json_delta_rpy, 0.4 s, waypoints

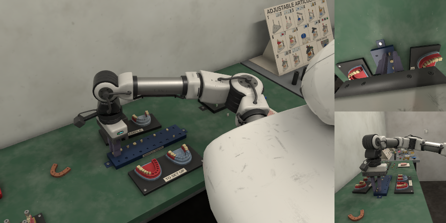R 694 241 28, 0 0 -100, 98 22 0, 16. Base. Camera -19 338 689, 75 -28 -60, -36 -93 -1

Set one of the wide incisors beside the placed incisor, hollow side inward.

{"arm": {"position": {"x": 0.5, "y": 0.5, "z": -0.1}, "grip": 0.00}}
